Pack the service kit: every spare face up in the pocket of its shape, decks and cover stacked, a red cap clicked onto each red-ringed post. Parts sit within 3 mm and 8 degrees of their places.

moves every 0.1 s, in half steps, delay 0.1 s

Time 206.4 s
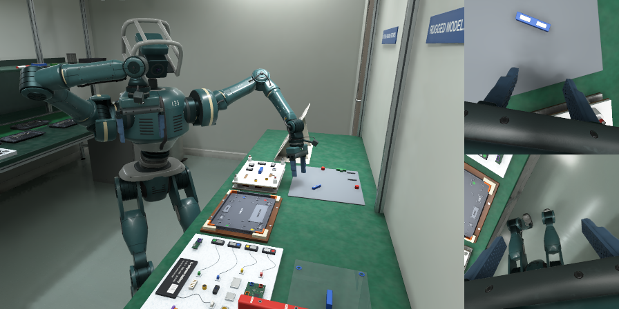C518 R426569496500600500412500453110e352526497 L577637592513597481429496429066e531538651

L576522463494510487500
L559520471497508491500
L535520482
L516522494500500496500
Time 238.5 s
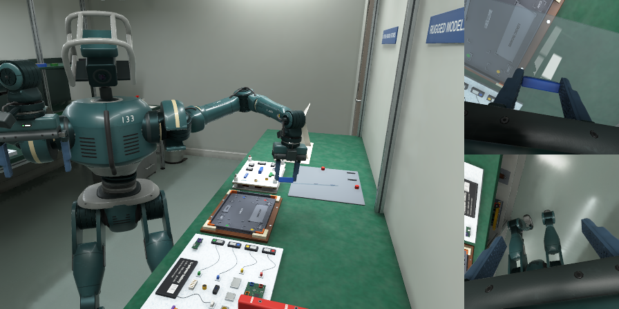C518 R385569425500600500404500471110e313526441 L543611520491600502599509506052e509551580

L487504601511454509500e453478543
L486506598511456509500e453478539
L486506598511458509500e455480533
L488506599513460509500e457480529
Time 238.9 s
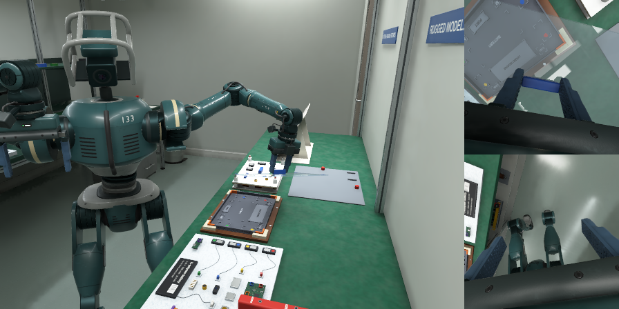C518 R385569425500600500404500471110e313526441 L540613542482598504590515541052e499547590

L488508599513460509500e460484524
L486512598512462508500e463486521
L486514598513464506500e466490519
L486514598513466506500e470492516
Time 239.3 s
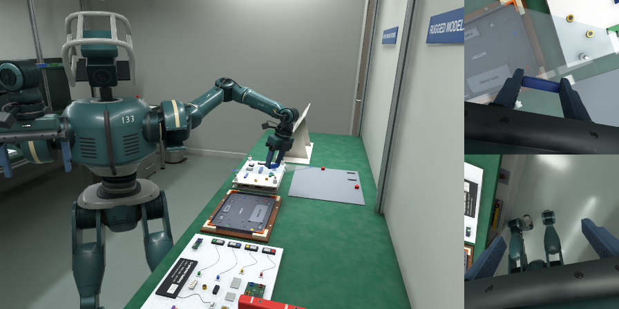C518 R385569425500600500404500471110e312526441 L537616564474596506572515567052e490543596

L488514599513468506500e475494513
L489516598513470506500e482498510
L486518598514472504500e489488502
L486522596514474504500e501470487
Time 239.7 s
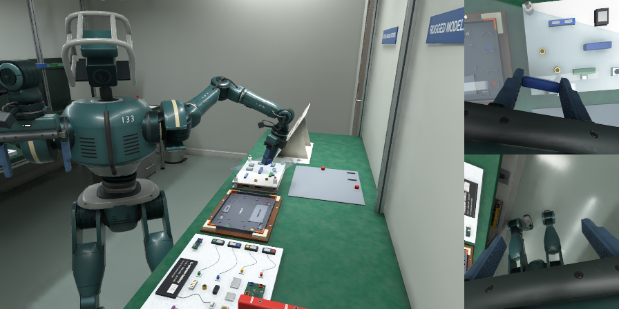C518 R385569425500600500404500471110e312526441 L533620586467594508553511584052e484542599

L487522594511476505500e515466476
L488520588511478505500e521474475
L491518580511480502500e524484477
L493514567509484501500e525492480
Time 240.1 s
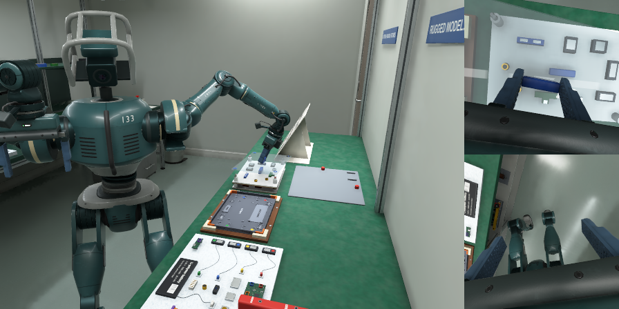C518 R385569425500600500404500471110e312526441 L530625606462592509536505593052e486536596

L495512549508488503500e521500485
L495514530e519504489
L499516513503498499500e515504491
L500512504e513502492
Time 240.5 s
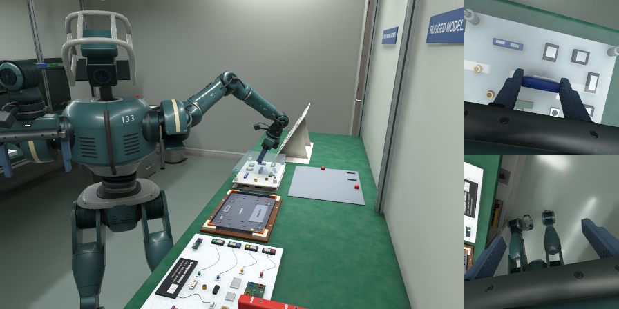C518 R385569426500600500404500471110e312526441 L529628615461591510529502596052e491536592

L500510500e510500492
L498508499e508500495
L500504500
L500502500
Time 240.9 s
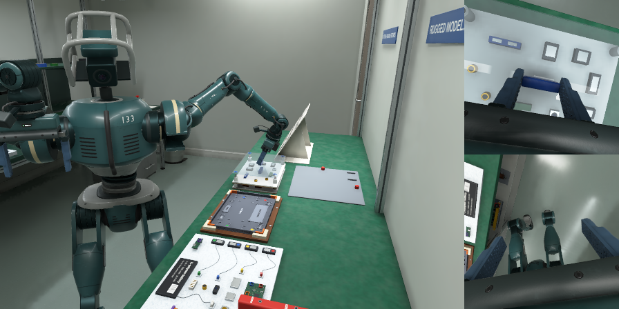C518 R385569425500600500404500471110e313526441 L529631615461592510528501596052e493536591

hold
hold
hold
L501498498499498502500
L502500497
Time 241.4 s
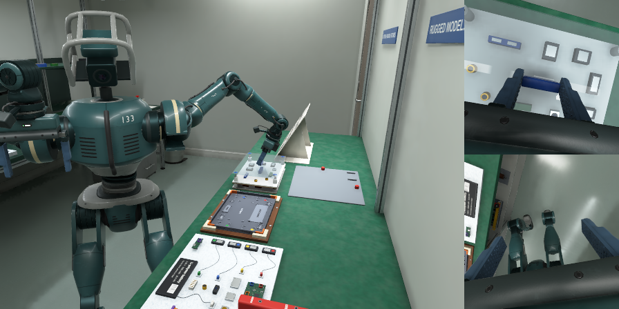C518 R385569425500600500404500471110e313526441 L529631615461592510528501596052e493537591

hold
L500502500498500499500
L500504500
L500506500
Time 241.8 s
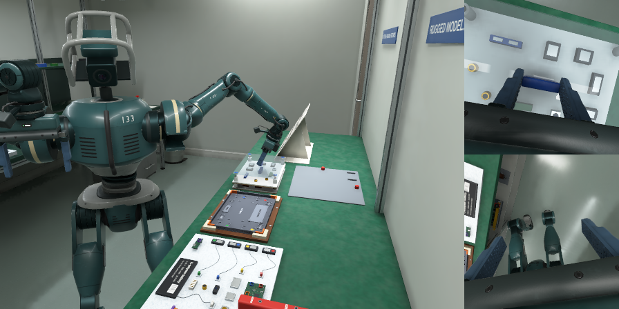C518 R385569425500600500404500471110e312526441 L529632615461591509528502596052e494537591

L501508498
L500510500
L500512500
L500512500
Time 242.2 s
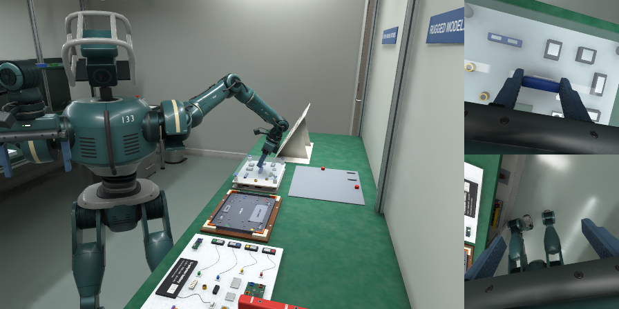C518 R385569425500600500404500471110e312526441 L530634615461592509528503596052e494538591

L500508500
hold
hold
hold
L500500500499500502513
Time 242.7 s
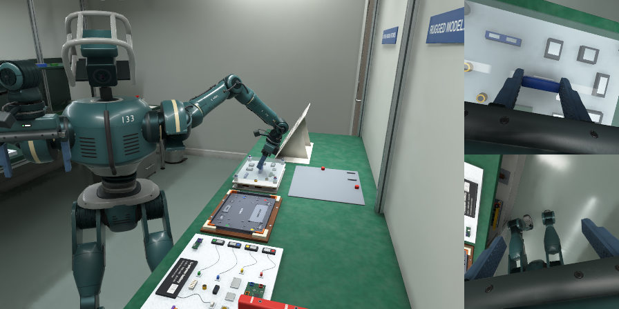C518 R385569425500600500404500471110e312526441 L530636615461592509528502596052e495539591

hold
L499500497500500500500
L498500499
L500490500
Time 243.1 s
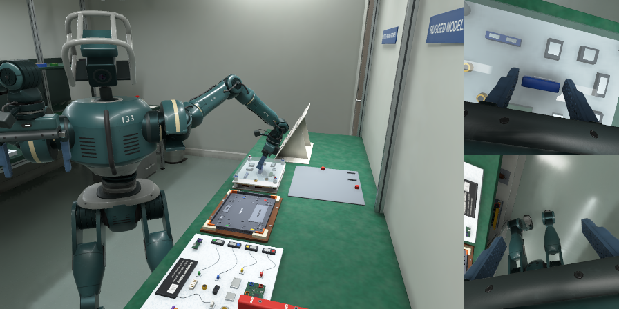C518 R385569425500600500404500471110e312526441 L530635615460591509527502596065e495540591

L501474498498502499500
L508470477491518499500
L520482444481546500500e492488502
L533496416471568500500e496498502
